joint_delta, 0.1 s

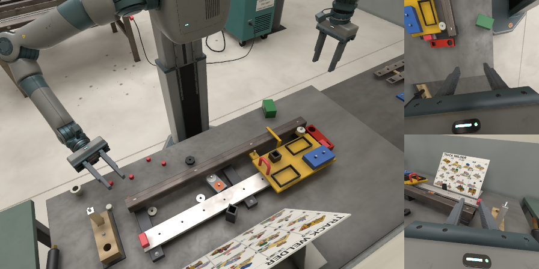R joints -59 60 12 108 42 29 -172, 402 -510 138, 94 30 -17, 30 -95 0, 42. L joints 88 73 -93 134 86 -87 149, 423 360 259, 0 0 -100, -100 3 0, 69. Torso joints 830. Base. Camera 926 -448 835, -58 30 -76, 51 86 -5

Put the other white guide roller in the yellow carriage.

R562355553446469504509500 L499499499497500500499500 B500500500
